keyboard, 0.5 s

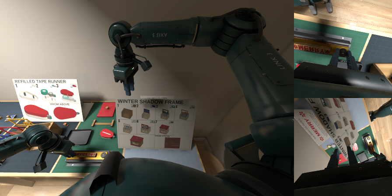R -74 268 336, 0 100 0, -30 0 -96, 26. L -395 549 169, 0 100 0, -100 0 5, 23. Base. Head -17 43. Camera 610, 0 68 73, 100 0 0

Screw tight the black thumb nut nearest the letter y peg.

L> e8 x6
